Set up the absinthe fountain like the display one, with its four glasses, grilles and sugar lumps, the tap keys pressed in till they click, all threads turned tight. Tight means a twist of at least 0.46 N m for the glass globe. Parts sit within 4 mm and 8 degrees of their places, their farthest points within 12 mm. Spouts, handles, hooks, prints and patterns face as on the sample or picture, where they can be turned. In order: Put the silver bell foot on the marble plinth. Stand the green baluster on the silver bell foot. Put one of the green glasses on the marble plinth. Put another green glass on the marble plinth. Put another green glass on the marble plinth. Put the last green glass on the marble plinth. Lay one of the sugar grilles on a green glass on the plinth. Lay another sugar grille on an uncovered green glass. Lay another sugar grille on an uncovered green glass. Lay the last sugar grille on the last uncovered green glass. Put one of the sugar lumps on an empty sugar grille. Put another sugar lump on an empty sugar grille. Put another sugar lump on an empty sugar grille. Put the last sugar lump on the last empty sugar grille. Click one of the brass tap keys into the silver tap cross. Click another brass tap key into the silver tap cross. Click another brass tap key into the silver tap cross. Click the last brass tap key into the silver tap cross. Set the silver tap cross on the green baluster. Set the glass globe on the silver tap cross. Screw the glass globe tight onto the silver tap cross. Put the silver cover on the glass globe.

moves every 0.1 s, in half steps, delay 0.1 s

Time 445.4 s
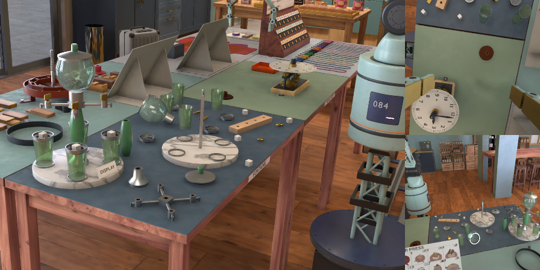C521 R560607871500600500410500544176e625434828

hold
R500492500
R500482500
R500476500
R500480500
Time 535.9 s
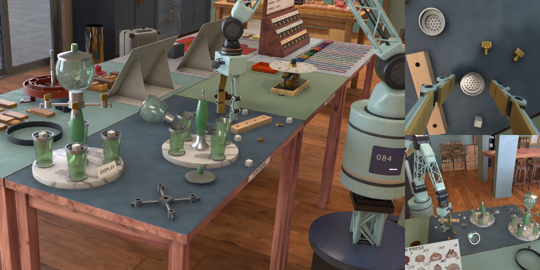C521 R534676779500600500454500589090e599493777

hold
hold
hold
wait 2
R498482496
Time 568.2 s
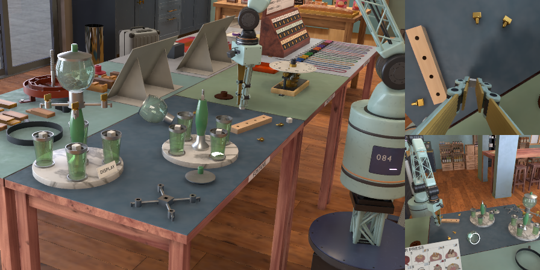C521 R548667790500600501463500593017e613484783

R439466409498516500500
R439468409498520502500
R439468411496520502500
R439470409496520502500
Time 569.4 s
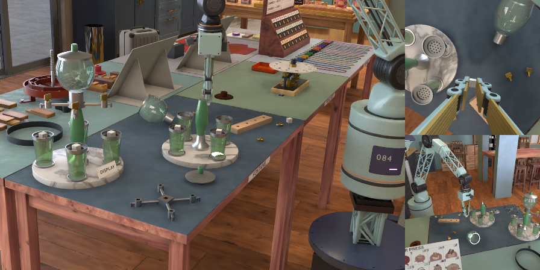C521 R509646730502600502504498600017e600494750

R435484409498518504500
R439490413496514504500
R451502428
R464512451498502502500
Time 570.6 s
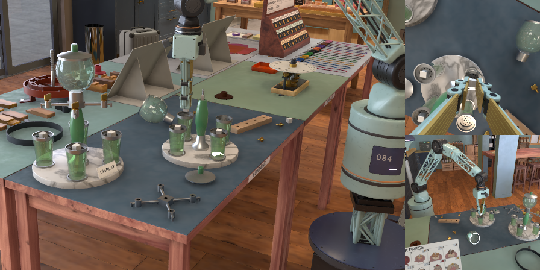C521 R492645707501600500516499599017e591505740

hold
R500508500
R498518502498502500500
R498522502
R500518502
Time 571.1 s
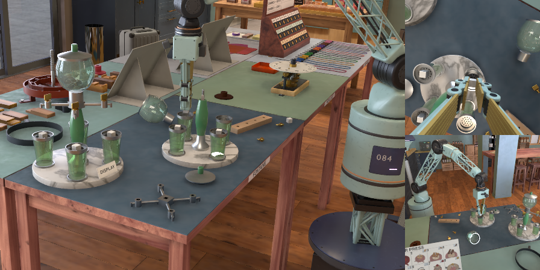C521 R492647707501600500517500599017e589506740

R502516498
R500514500
R500508500
hold
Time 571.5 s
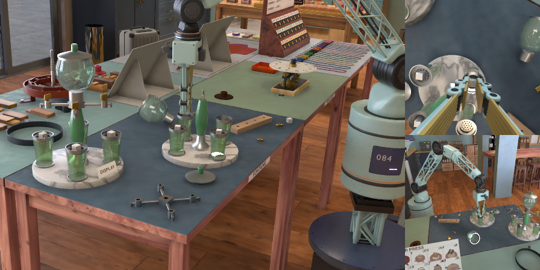C521 R492650707501600500517500599017e589507739

hold
R500500500500500500508
hold
hold
hold
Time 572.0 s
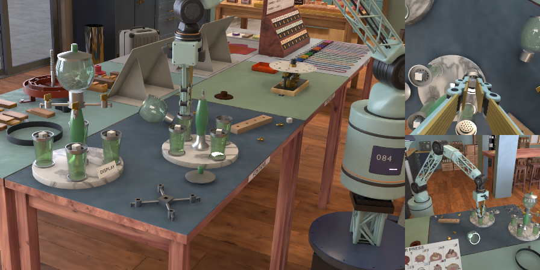C521 R492650707501600500517500599024e589507739

hold
hold
R510486507
R523474516
R552478534
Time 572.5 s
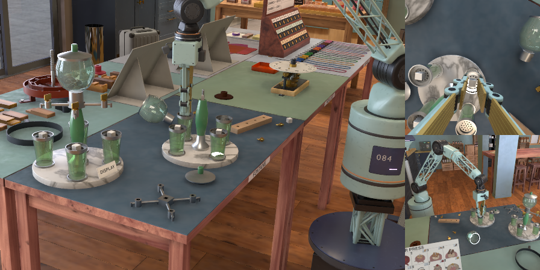C521 R493650707501600500517500599025e589506740

R576496550
R592510561502496498500
R593514563502490496506
R594520561502484494500
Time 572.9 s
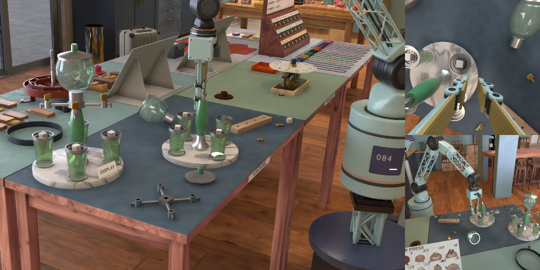C521 R507648717500600500516500599025e600496746

R594520561503482492509
R594520561505480490500
R592520561505480490504
R592518559505478490500
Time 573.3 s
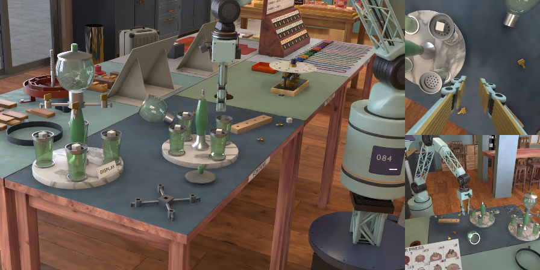C521 R529653732503600501501499600038e611486753

R594520561505478490504
R593520563503480490500
R593518563503480490505
R593516563503480490500
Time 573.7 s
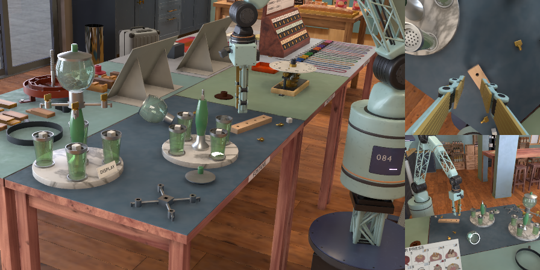C521 R549657745507600502486499599045e618481759

R592516561503480490503
R594516561503480490500
R594516561503478490500
R592516561503478490500
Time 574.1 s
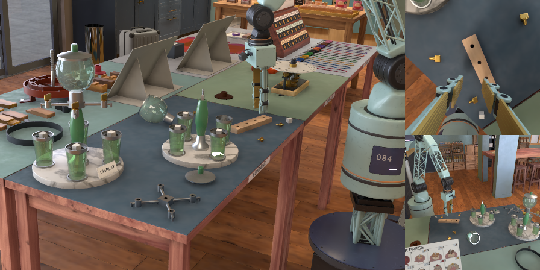C521 R566660756510599504473499596050e623478763

R591516563503480490500
R592516561505484492500
R588516559505488492500
R571516548502492494500
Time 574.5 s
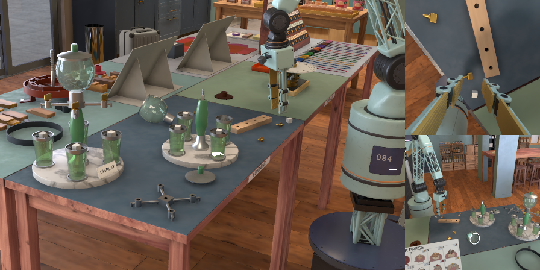C521 R586664769513599506459500591050e629475769

R548514534
R527510518
R510508507
hold
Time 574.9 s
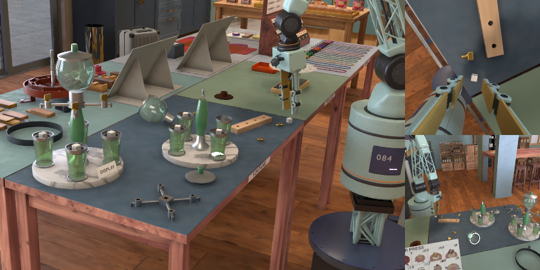C521 R598667777515599506456501590050e631474773

hold
hold
hold
R498518504502502498500
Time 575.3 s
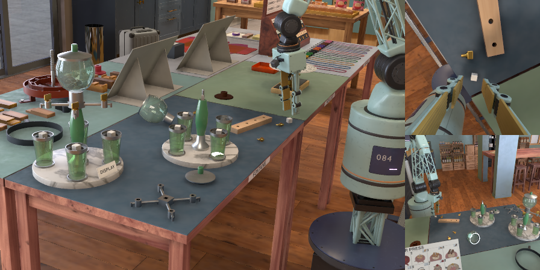C521 R598667777515599507456500590050e630475772

R496536506
R494544504
R500534502
R500518500
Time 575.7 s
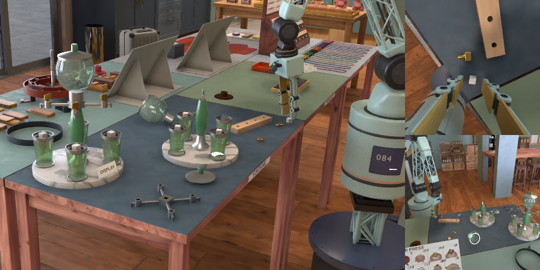C521 R597674777517598508457500590050e620480772

R500506500
hold
hold
R500498500500500502466
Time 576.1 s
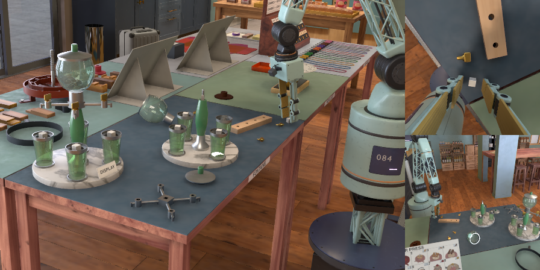C521 R597676777516598508457500590050e619480772

hold
R500500500
hold
hold
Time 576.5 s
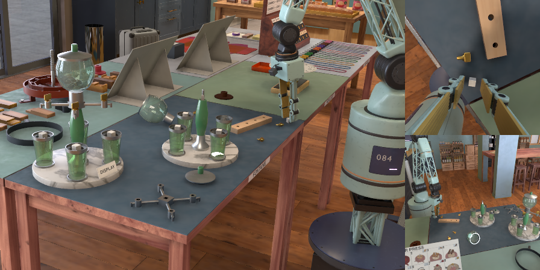C521 R597675777516598508457500590030e620480772

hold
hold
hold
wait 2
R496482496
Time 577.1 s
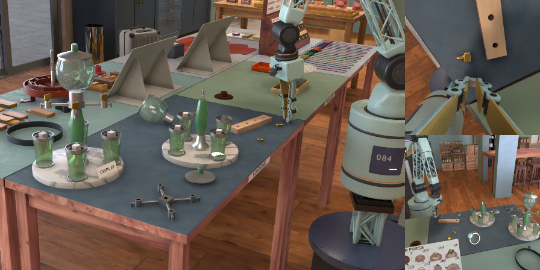C521 R597675777516598508457500590017e620480772

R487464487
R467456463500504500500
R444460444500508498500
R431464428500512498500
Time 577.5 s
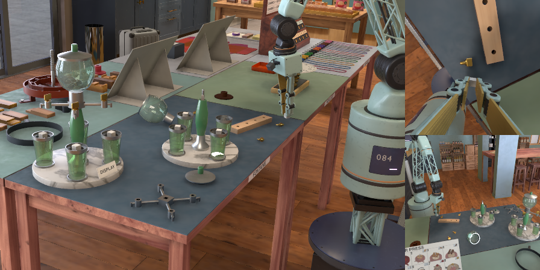C521 R592668772515599508459499591018e625477770

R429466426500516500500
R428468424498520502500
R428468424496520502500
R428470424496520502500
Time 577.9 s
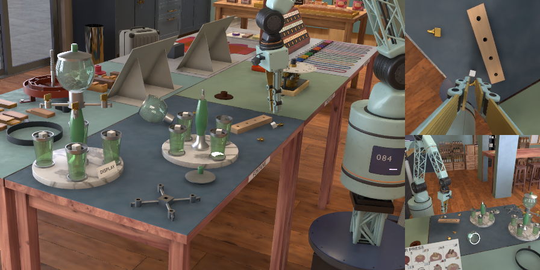C521 R577661757517598507470498595016e625477763

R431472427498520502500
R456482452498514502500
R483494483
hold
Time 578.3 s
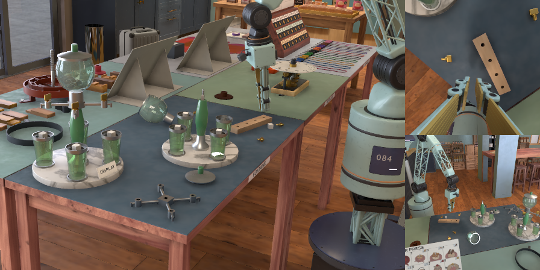C521 R566656745517598506481498598016e622479757

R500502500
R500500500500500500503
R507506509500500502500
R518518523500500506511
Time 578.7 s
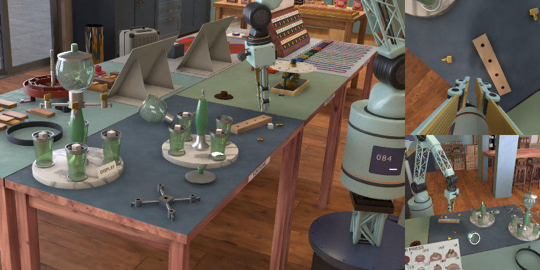C521 R566656745517598505481498598016e622479758

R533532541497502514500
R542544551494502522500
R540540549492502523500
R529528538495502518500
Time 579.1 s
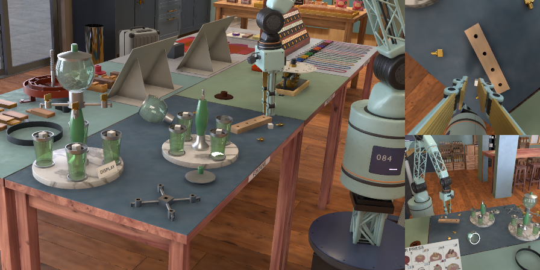C521 R573664754506600501482500598027e625477762

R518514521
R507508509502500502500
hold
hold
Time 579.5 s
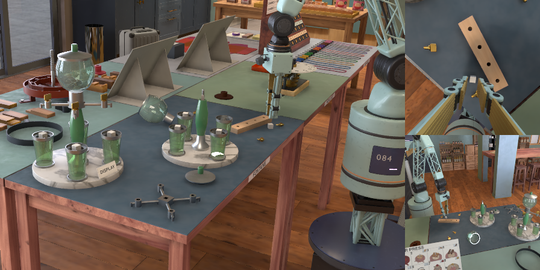C521 R576667758500600500483500598027e627476765

hold
hold
R498520500
R498538502500498500500
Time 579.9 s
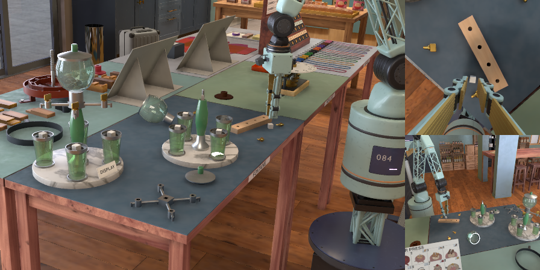C521 R576667758500600500483500598027e627476765

R498544502
R502534500500498500500
R502520500
hold
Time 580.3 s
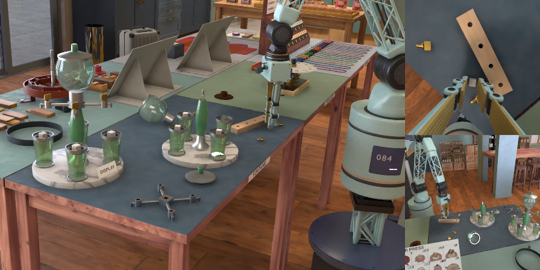C521 R576675758500600500481500598027e619480764

hold
hold
R500500500500500500489
hold
hold
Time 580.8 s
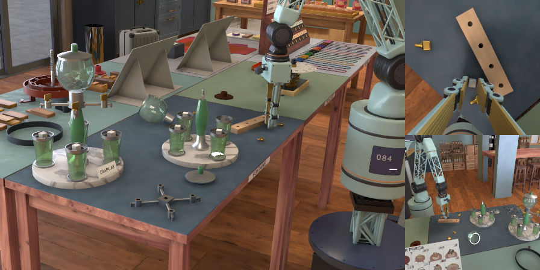C521 R576676758500600500481500598027e618481764

hold
hold
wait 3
R496480496
R491462489
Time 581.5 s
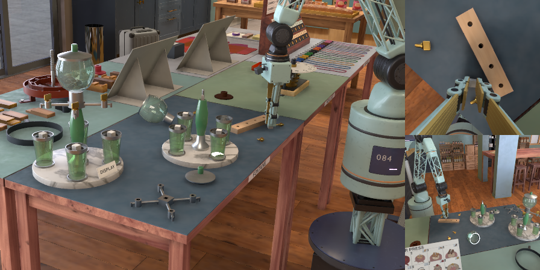C521 R576675758500600500481500598017e619480764

R472446472500504500500
R451446454500508500500
R438446441500510498500
R435450435500512500500
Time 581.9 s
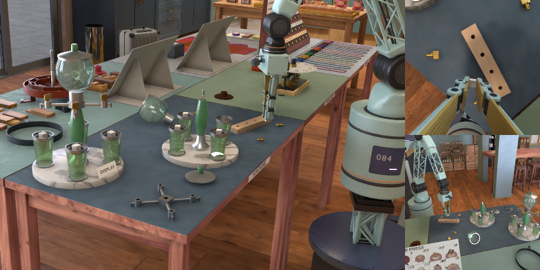C521 R570666753500600500484500599017e626477762

R433454431498514500500
R433454429498516502500
R433460429498516500500
R433462427498516500500
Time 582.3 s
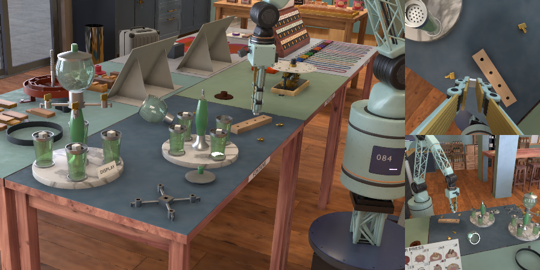C521 R557655739501600501494499600017e627477756

R433464427498516502500
R436464425498516502500
R434468423498516502500
R434474421496514502500
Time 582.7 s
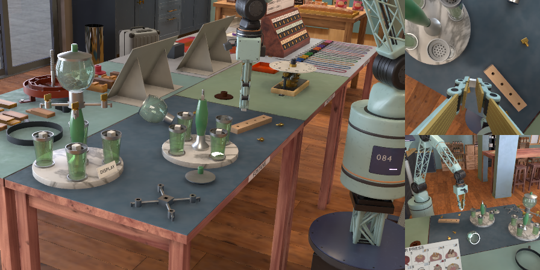C521 R542646721501600502507498600017e621482748

R436480421496512502500
R440490425498510504500
R454504440498506504500
R471514460
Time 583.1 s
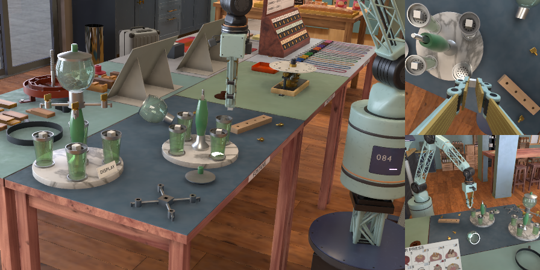C521 R529642705501600502516498599017e614487740

R485514481
R492510493
R500504500
hold
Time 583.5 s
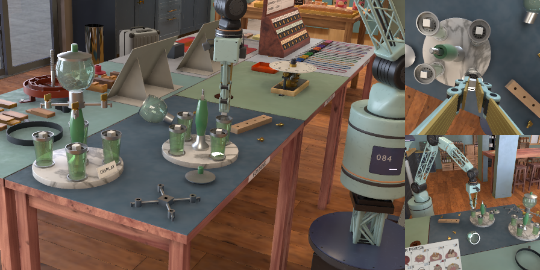C521 R526644702501600501516499599017e612489738

hold
hold
R500510500498502500500
R500518500
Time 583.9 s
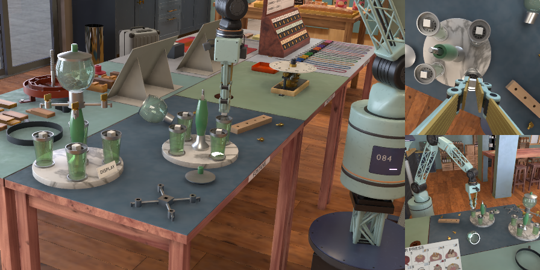C521 R526645702500600500516500599017e612489739

R500522500
R500518500
R500516500
R500514500
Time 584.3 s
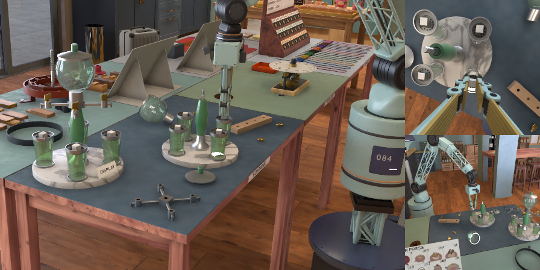C521 R526648702500600499517501599017e611490738

R500508500
hold
hold
R500500500500500500508
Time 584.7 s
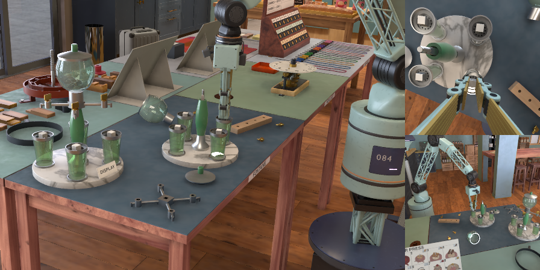C521 R526650702500600499517501599017e610491738

hold
hold
hold
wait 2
R504488502
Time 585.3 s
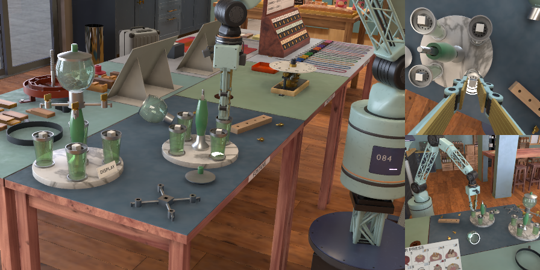C521 R526650702500600499517501599026e610491738

R510476507500502500500
R524474522496508494500
R535486535491514485505
R541496543486520479500
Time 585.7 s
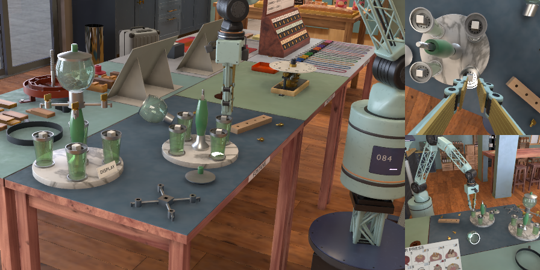C521 R529646705503600498521502598025e612488740

R541502539484522477507
R537506537482524475500
R534506533482524475503
R534508533482524475500
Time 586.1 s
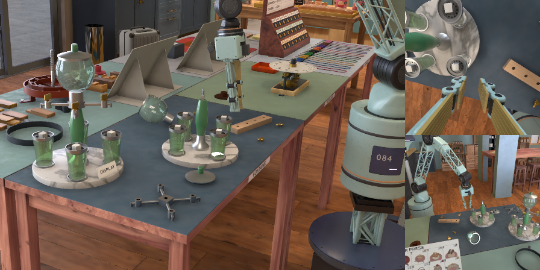C521 R538647713518597482539509591035e610488752

R534510533480522474503
R530512532480522474500
R528512530480524474500
R530514528480524476500
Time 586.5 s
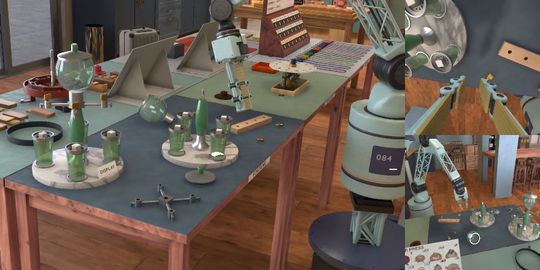C521 R544649719528590467554513583038e605490759

R528516528480524476504
R526516526480522478500
R524516524480522478503
R524518522480522478500
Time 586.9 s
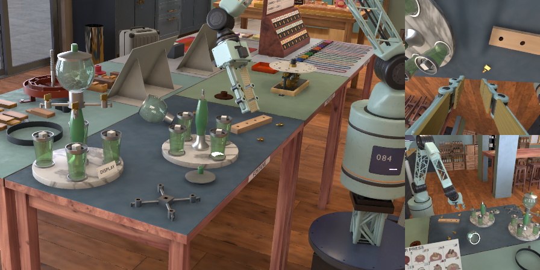C521 R550652725534579449570515570045e598494770

R523522520480522476500
R523522518480524478500
R521524516480524478500
R519526514480522478500
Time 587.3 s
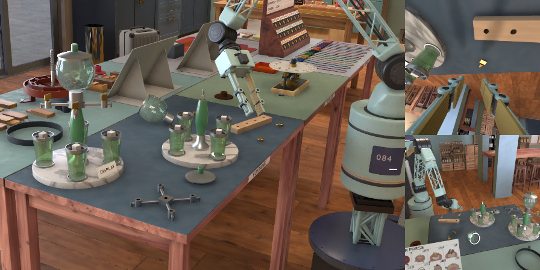C521 R556657729534563430584512552045e588503783

R515530509480522478500
R516532505480522478500
R514536503479522480500
R512540497485516483500
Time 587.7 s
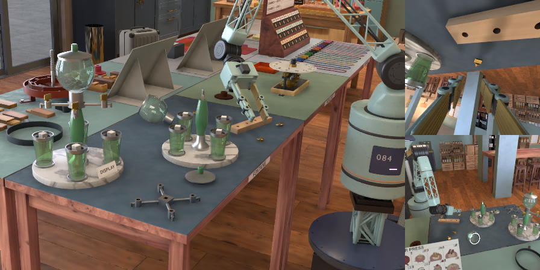C521 R559664731530546417593505537045e577515794

R512540495491508485500
R507530492495502492500
R502518496
hold
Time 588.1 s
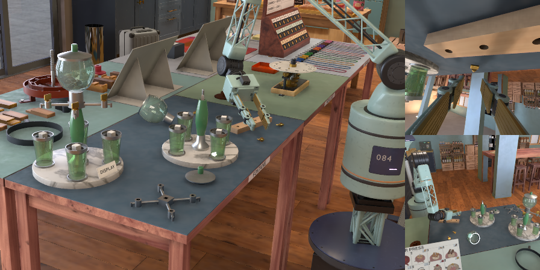C521 R560670730530540413594500533045e570523797

R500500500502500500500
hold
hold
R500514496502500500500
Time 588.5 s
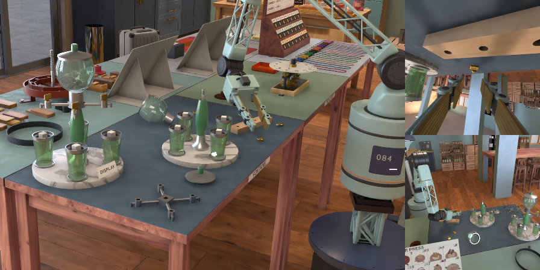C521 R560670729530540413594500533045e570523797

R503526492
R503532490
R503528492
R503524492
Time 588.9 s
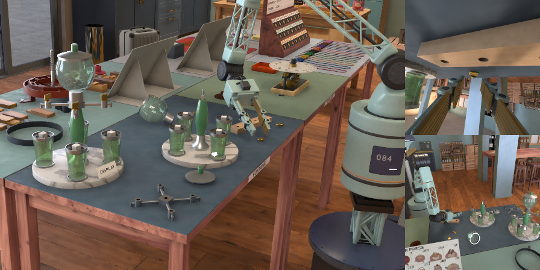C521 R561675728530540414594500533045e567527796

R502518494
R502510496
hold
hold
